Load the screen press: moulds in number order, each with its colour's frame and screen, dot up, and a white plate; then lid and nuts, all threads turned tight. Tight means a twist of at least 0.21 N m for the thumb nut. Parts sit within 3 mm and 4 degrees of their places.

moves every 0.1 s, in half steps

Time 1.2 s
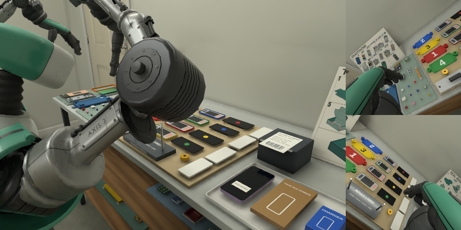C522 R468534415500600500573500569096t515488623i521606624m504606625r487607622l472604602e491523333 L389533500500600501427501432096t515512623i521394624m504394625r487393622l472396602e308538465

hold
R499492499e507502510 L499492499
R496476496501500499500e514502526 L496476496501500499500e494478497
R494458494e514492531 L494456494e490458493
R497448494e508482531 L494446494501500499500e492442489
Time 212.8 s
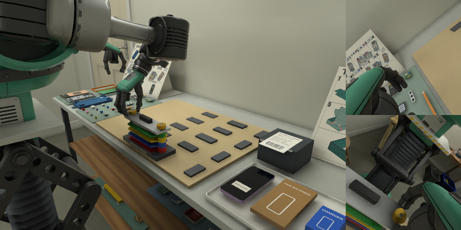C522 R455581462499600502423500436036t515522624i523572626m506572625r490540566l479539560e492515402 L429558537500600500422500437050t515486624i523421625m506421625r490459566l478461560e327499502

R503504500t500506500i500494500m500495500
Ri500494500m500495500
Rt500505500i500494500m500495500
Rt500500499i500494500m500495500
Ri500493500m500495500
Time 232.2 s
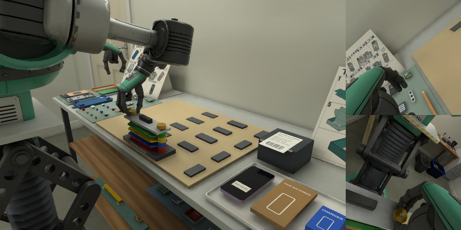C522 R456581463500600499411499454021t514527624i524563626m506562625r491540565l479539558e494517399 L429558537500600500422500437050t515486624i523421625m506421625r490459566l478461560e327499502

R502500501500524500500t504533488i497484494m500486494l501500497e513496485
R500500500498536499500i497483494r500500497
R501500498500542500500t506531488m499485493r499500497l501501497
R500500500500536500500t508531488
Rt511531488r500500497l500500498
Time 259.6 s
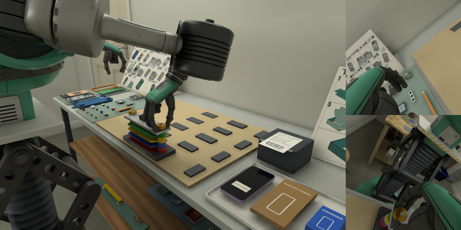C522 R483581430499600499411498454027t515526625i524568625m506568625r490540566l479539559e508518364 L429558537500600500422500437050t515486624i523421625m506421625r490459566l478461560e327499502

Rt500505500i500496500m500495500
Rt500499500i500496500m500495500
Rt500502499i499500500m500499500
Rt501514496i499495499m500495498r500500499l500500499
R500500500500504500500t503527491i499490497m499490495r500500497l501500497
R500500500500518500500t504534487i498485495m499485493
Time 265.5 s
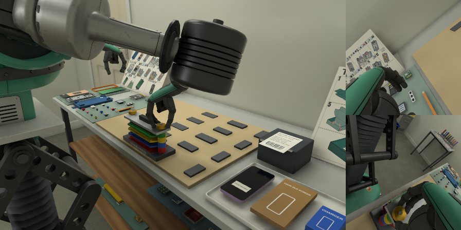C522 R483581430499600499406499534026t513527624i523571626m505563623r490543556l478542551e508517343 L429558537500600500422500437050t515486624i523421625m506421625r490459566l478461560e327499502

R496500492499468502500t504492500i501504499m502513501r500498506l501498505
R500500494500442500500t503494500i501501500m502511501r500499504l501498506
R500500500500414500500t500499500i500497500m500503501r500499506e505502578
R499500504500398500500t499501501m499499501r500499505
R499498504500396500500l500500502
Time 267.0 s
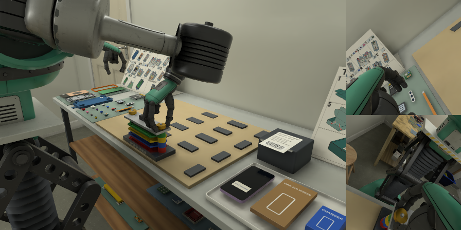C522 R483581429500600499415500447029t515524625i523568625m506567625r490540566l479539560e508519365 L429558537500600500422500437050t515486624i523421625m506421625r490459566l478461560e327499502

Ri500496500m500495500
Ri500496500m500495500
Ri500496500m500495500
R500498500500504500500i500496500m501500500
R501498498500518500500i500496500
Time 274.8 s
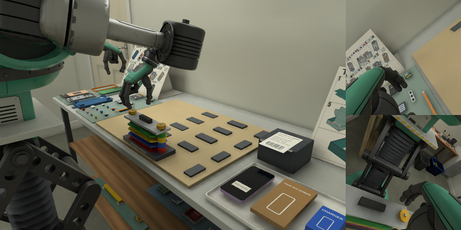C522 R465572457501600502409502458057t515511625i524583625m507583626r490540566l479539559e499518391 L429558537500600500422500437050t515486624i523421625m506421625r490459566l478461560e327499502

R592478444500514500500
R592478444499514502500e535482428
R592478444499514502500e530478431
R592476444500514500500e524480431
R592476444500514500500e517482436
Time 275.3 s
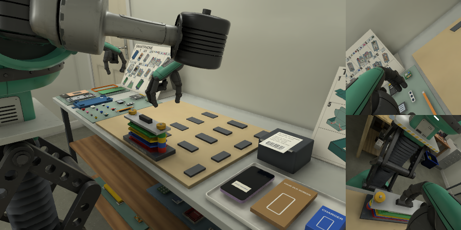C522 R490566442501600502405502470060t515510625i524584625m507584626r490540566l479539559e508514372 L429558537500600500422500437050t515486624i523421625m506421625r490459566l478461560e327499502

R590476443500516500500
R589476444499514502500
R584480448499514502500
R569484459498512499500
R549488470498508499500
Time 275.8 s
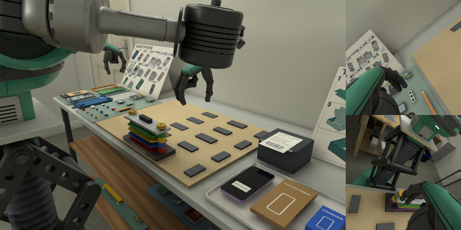C522 R511561429500600502402501482060t515510625i524584625m507584626r490540566l479539559e510511358 L429558537500600500422500437050t515486624i523421625m506421625r490459566l478461560e327499502

R526492485
hold
hold
hold
hold
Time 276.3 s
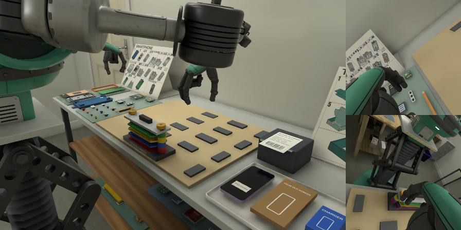C522 R513560428501600502401501483060t515510625i524584625m507584626r490540566l479539559e511510357 L429558537500600500422500437050t515486624i523421625m506421625r490459566l478461560e327499502

hold
hold
hold
hold
hold
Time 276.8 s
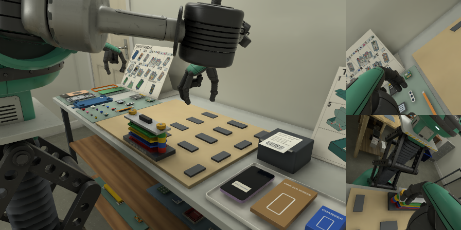C522 R513560428501600502401501483060t515510625i524584625m507584626r490540566l479539559e511510357 L429558537500600500422500437050t515486624i523421625m506421625r490459566l478461560e327499502

hold
hold
hold
hold
hold
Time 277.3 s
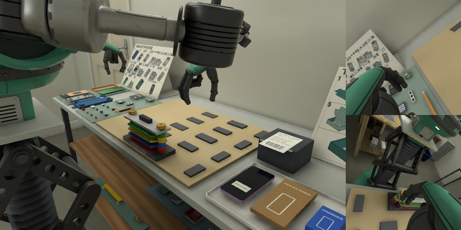C522 R513560428501600502401501483060t515510625i524584625m507584626r490540566l479539559e511510357 L429558537500600500422500437050t515486624i523421625m506421625r490459566l478461560e327499502

done
